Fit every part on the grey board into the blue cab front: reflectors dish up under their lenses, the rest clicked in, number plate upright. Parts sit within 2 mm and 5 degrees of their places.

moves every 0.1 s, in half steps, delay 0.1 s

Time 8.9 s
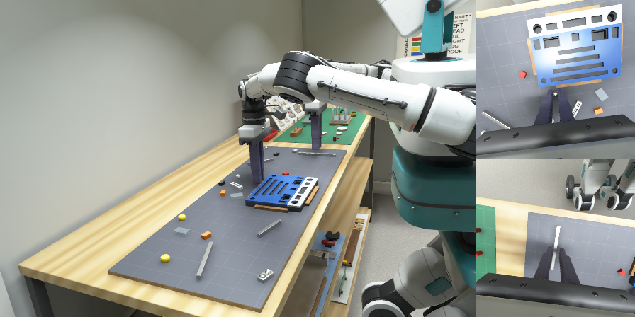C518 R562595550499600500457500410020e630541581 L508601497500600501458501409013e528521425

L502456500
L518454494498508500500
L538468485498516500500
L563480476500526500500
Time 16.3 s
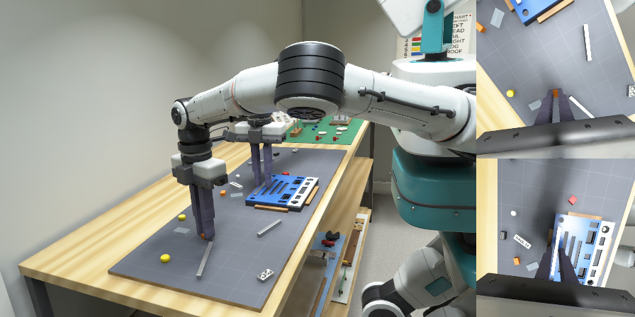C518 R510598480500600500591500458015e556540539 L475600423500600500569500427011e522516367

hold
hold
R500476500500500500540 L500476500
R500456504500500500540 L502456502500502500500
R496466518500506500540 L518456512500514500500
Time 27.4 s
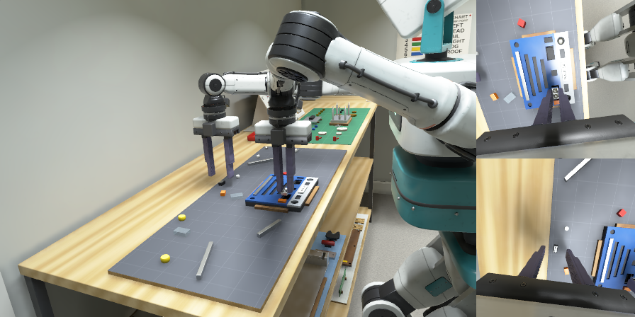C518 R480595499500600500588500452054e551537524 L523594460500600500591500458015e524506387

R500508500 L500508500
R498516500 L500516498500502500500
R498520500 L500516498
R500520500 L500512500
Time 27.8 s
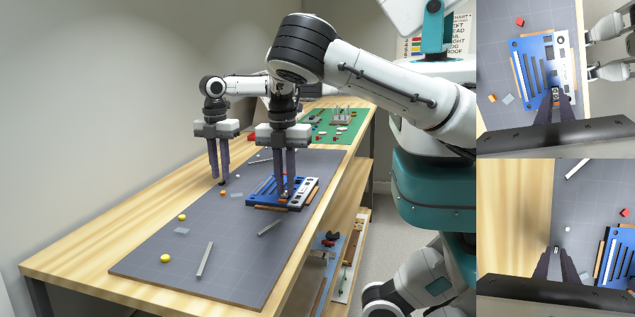C518 R480598499499600500588500452022e551539524 L523596459500600500590500457015e523507387

R500514500 L500508500
R500508500 L500506500
R500504500
hold
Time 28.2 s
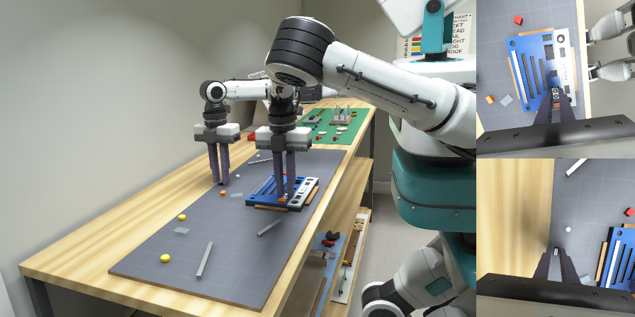C518 R480600499499600500588500452022e551540525 L523598459500600500590500457015e523508388

hold
hold
R500500500500500500478 L500500500500500500510
L500500500500500500504
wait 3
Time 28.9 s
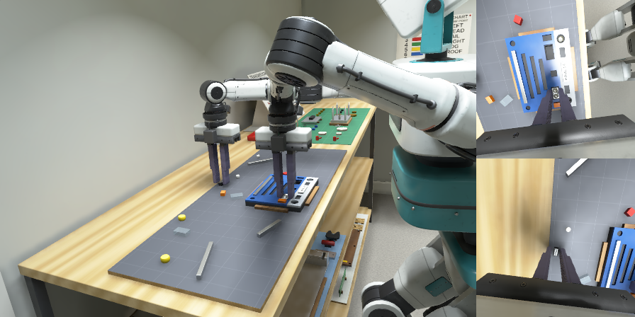C518 R480600499499600500588500452012e551540525 L523598459500600500590500457020e523508388

hold
hold
hold
R500476500 L502478500500500500511
R500456500 L498456498500498500500
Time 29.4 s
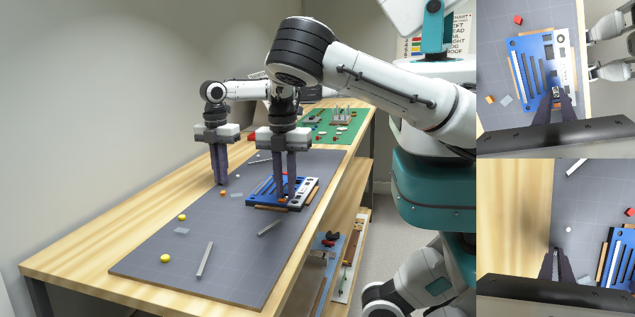C518 R480600499499600500588500452011e551540525 L523598459500600500590500457019e523508388

R500454498 L480460491500486500500e512478488
R502470500 L458478481498470500500e508486484
R500480500 L427490468500450500500e501500474
R504488500 L405498456500434500500e497508468
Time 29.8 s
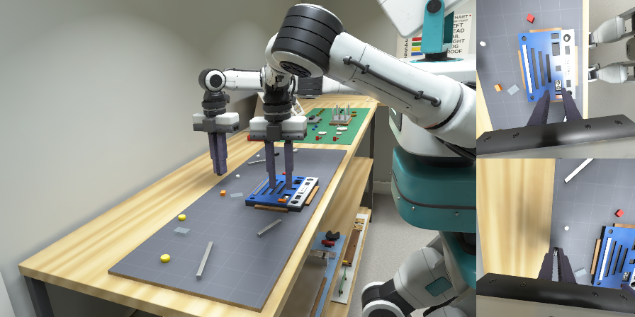C518 R480592499499600500588501452011e551536524 L519590457500600500595500468030e525504385

R524494489 L395500451500428500500e497508472
R548498483500498498500e517498550 L397500451500428500500
R575500474 L403500452500432502500
R597500465500498498500 L407502456498436502500
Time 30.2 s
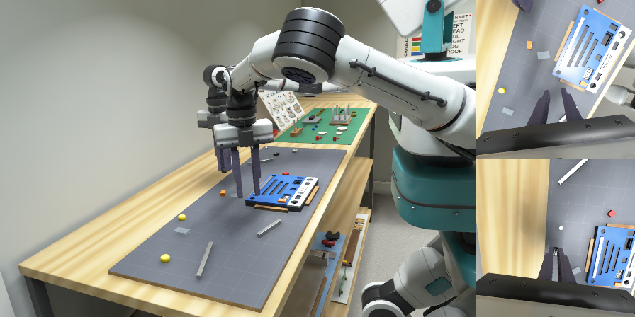C518 R487590497499600500588501452011e554535533 L494590446501600501597499526030e524506378

R613502459498496498500 L403504456498434502500
R619502457498496498500e531506555 L399504455500430502500
R623502457500496496500 L405510454500434502500
R623504455500496496500 L415516460498442502500e482540518
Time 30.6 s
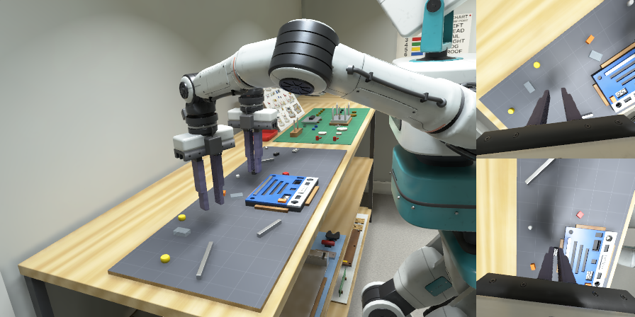C518 R512590488498600500589502455011e561537546 L473591435501600500571499571030e521512380

R613508459 L435520472498456502500e484540516
R601512463498498496500 L458522483500472502500e490526512
R577514472 L480514493500486502500
R550514483500498496500
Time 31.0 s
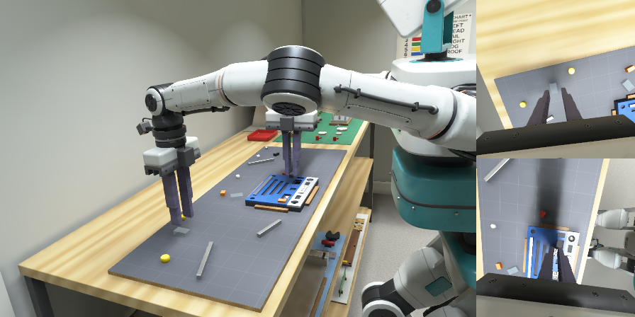C518 R533592480498600500590501456011e563538549 L461594430501600500548500588030e519518383

R526510489 L498502500
hold
hold
hold
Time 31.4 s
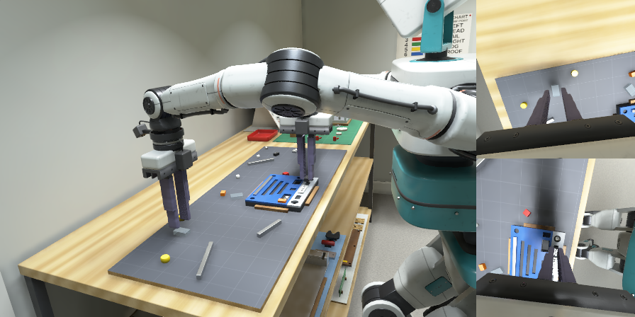C518 R540594478500600500590500457011e563539549 L460595429500600500547500589030e519518383

R500508500 L502504500
R500516502 L502510500500498500500
R500518502 L500516500
R500516500 L500516500
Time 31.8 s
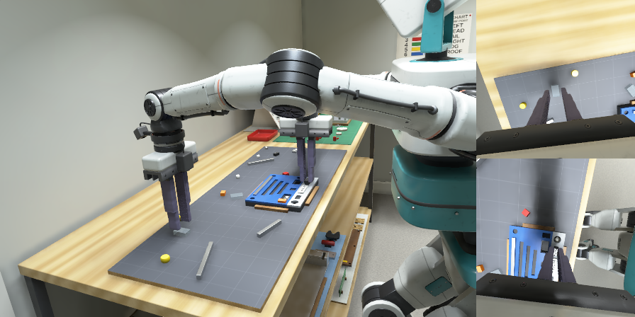C518 R540596478500600500590500457011e563540549 L460597429500600500546500589030e518518383

R500522500 L500514500
R500526500 L500512500
R500516500 L500512500
R500504500 L498510500
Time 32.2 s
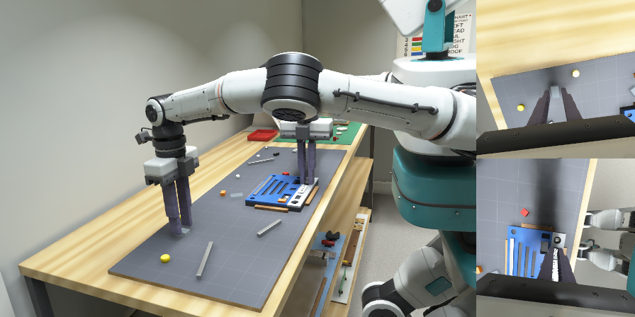C518 R540597478500600500590500457011e563541549 L461600430500600500546500589030e518520383

R500502500500498500500
hold
hold
hold
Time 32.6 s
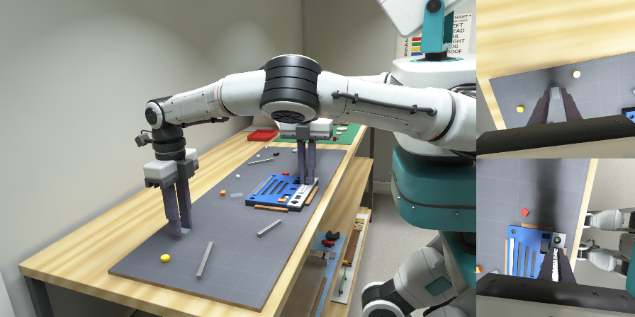C518 R540597478500600500591500458011e563541549 L460600429500600500546500589030e518520383

R500502500500500500510 L500500500500500500470
R500502500500500500507
hold
hold
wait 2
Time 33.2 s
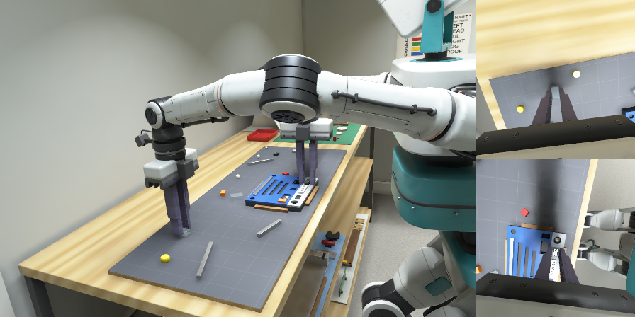C518 R540598478500600500591500458018e563542549 L460600429500600500546500589019e518520383

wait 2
R500476500 L500478500
R498456504500502500500 L504456502500502500500
R493462520500508500500 L520454509500514500500
R483480544500516500500 L543470521500530500500
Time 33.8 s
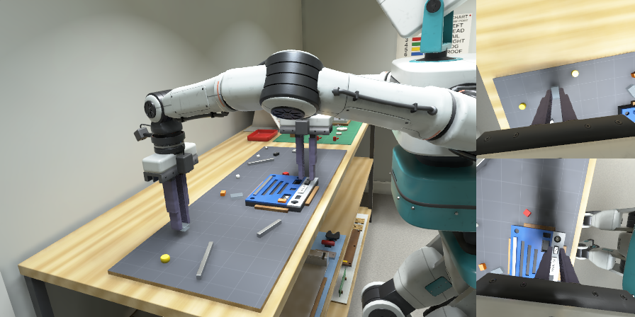C518 R540592479499600500590500457018e564538550 L461594430500600500548500588018e519517382

R468492573500526500500 L571480534500550500500
R458498595500534500500 L595484544500566498500
R455500605500538500500 L605492549500572498500
R453500607500538500500e545496541 L605498549500572498500
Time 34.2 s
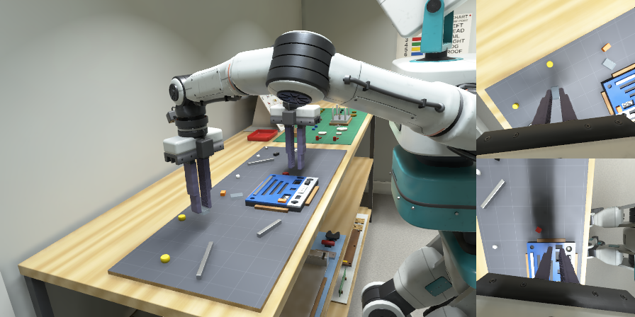C518 R532590496500600500579500438018e573539560 L478590438499600500579501561018e522511377

R453500605502538500500 L605500549500572498500e508482504
R455502605502538500500 L605500549500574498500e506484512
R455504605500538500500 L605502549500574498500e503490520
R455508603500538502500 L603508547500572498500
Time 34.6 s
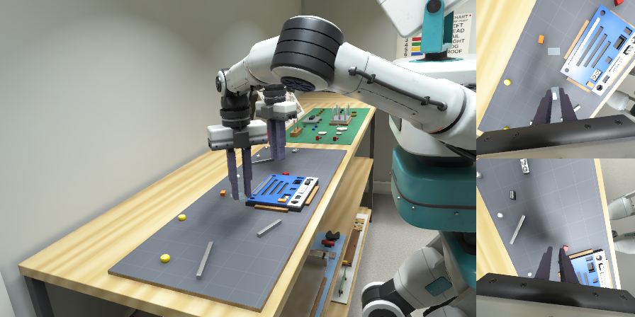C518 R522590519500600499557499418018e580539566 L501590449499600500600501510018e523507379

R458514593502534502500 L593512544500564498500
R466518581502530500500 L581514536500554498500
R475520557502520500500 L557514527500540498500
R483518534502512502500 L534514517500524498500
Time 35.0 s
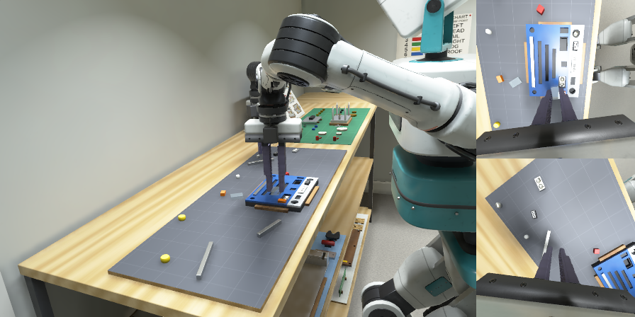C518 R514593537501600499538499407018e582540567 L519592457499600500595501468018e523507384

R490512514502506502500 L516508508500510498500
hold
hold
hold
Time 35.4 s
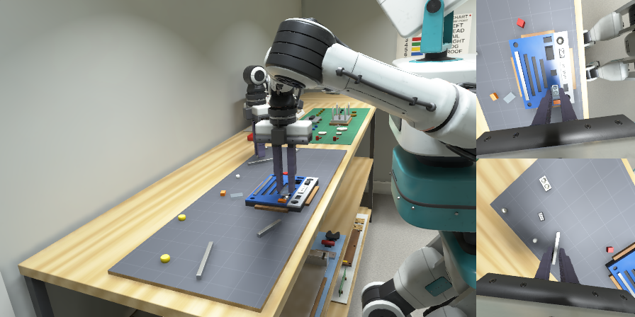C518 R512595542500600500532500405018e582541567 L523594459500600500591500458018e522508386

hold
hold
R502504500 L500508500500502500500
R502510500 L500516500
R502516500 L500518500
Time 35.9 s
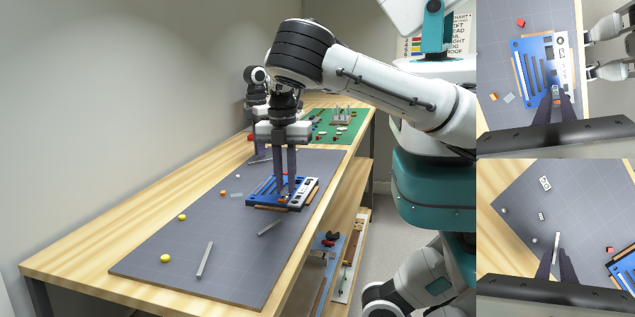C518 R512596542500600500532500405018e582541567 L523595459500600500590500457018e522509387

R500516500 L498516500
R500514500 L498520500
R500512500 L500526500
R500510502 L500516500
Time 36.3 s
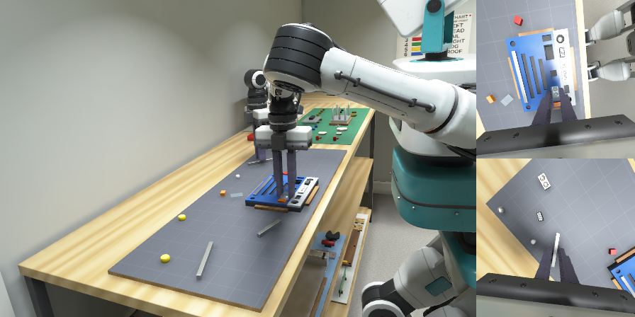C518 R512599542500600500532500405018e582542568 L523597459500600500590500457018e522510387

R498508502 L500504500
L500502500
hold
hold
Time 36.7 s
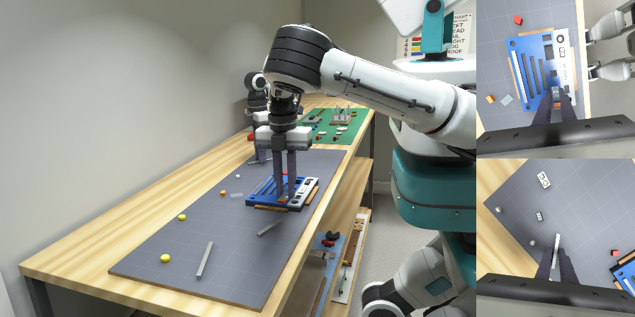C518 R512600542500600500532500405018e582543568 L523597459500600500590500457018e521510387

hold
R500500500500500500482 L500502500500500500510
L500502500500500500507
R500502500
hold
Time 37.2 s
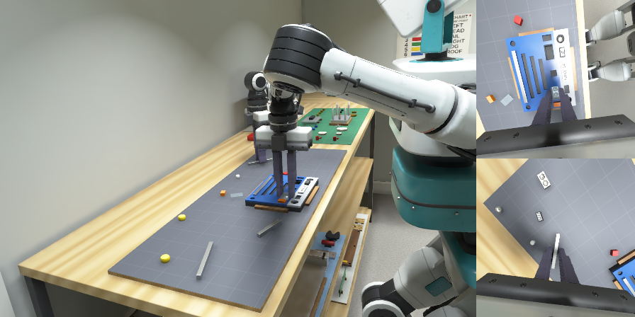C518 R512600542500600500532500405010e582543568 L523597459500600500590500457025e521510387

hold
hold
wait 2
R500478500 L500476500e508484498
R500456496500498500500 L496456498e512476494
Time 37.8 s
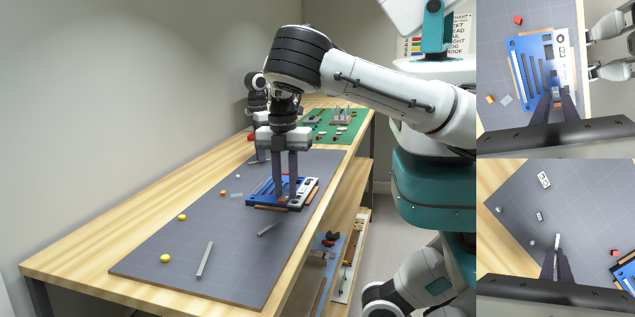C518 R512600542500600500532500405008e582543568 L523597459500600500590500457025e521510387

R503454474500490500500 L474462495
R505468444500480500500 L446482489
R508480408500468498500e471486479 L408494484
R511486378500458498500e461486469 L379498479
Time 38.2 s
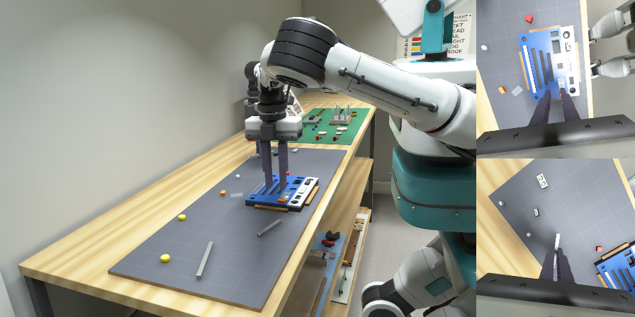C518 R514591530500600500546500411008e578539565 L511590457500600500590500457025e522509384

R513492366500454500500e449492457 L369502475
R513500366500454500500e447498451 L367502475
R513502366498454500500e447498443 L365502475
R513508368498454498500e446502437 L367510475
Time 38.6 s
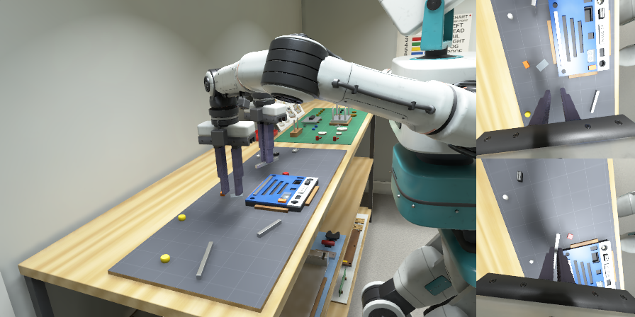C518 R517590500499600501574501433008e567537554 L482590452501600500590500457025e519516387

R511510380498458498500e450502435 L379514479
R509510398498464500500 L398516485
R506514428498476500500 L428522488
R503512456498486500500 L454518493
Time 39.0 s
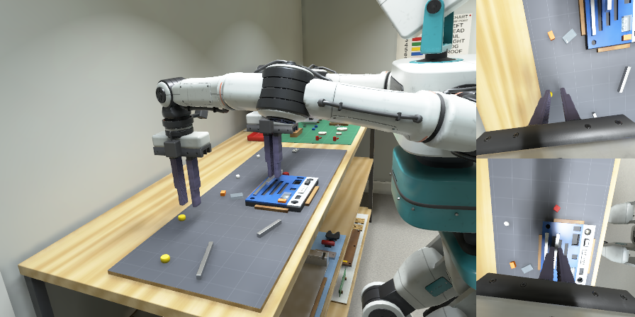C518 R519593478500600500589500455008e558538541 L461594447501600500590499457025e517526399

R501508480 L478510499
R500504494500498502500
hold
hold
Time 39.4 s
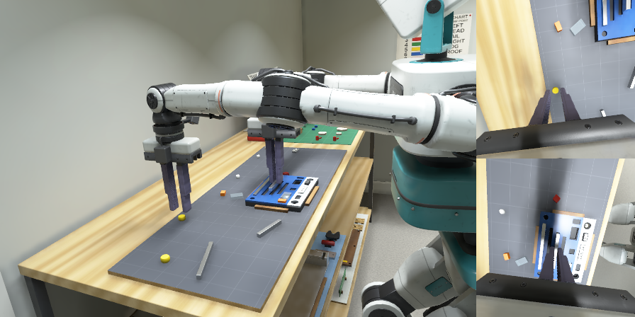C518 R519594475499600500590501457008e557539539 L458595447500600500590500457025e517527401

R500508502 L498506500
R500514502 L498512502500498500500
R500516502 L500516502
R500516502 L500516500
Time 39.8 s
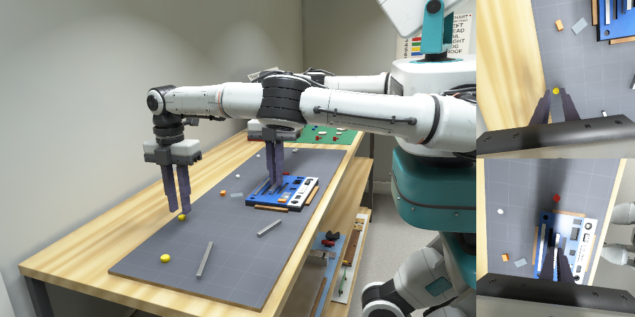C518 R519596476500600500590500457008e557540540 L458597447500600500591500458025e517528401

R500522500 L500514498
R500524500 L500512500
R500516500500498498500 L498512500
R500504502 L498510500
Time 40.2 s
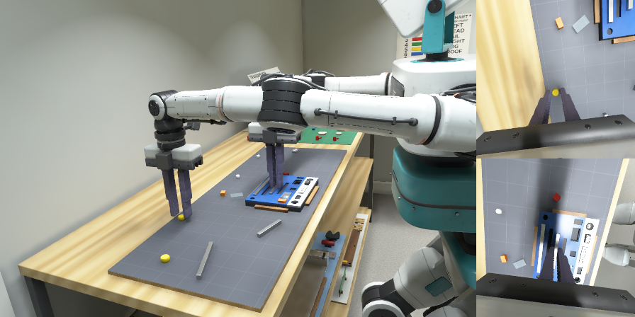C518 R519597476499600500590501457008e557541540 L458600447500600500591500458025e517529401

R500502502
R500502502500500500500
hold
hold
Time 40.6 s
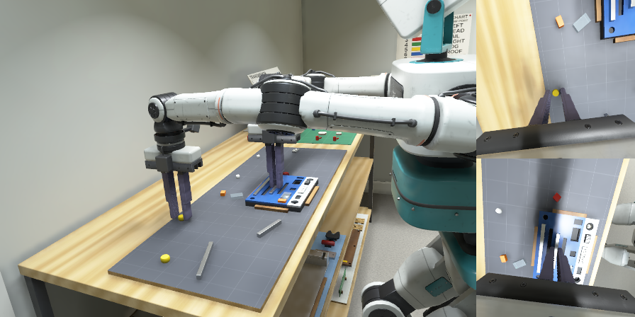C518 R519597476500600500591500458008e557541540 L458600447500600500591500458025e517530401

R500502500500500500510 L500500502500500500474
R500502500500500500507
hold
hold
R500500500
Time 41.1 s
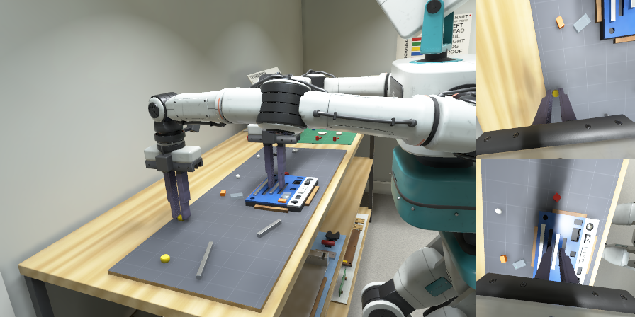C518 R519598476500600500591500458018e557541540 L458600447500600500591500458017e517530401

hold
hold
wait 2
R500476500500500500511 L500478498
R502456504 L504456500
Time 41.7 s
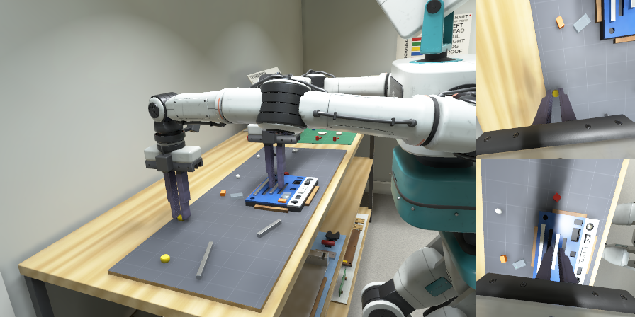C518 R519596476500600500591500458015e557540540 L458599447500600500591500458017e517529401

R509460524 L524454509
R515476552500502500500 L549468523
R526490587500504498500 L581476538
R535496613500506498500e566500588 L609482549e509454468
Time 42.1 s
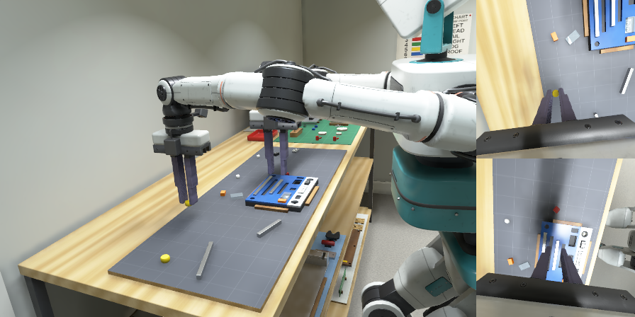C518 R522589487500600500590500456026e563538549 L468591452499600500591501458017e518521395

R539500625500506500500 L621488553
R539500627500506500500 L623496553
R539502627502506498500 L621500553
R539500627502504498500 L621500553
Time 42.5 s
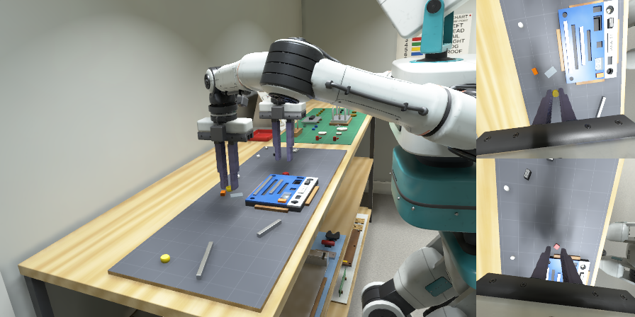C518 R531589515500600499588500452026e582540567 L494589464499600500591501458017e520513393

R537500627502504500500 L621500553
R539502627502506498500e595498544 L621502555e517476540
R539504627500506498500 L621504555e519476550
R537506623500506500500 L619506551e521482553
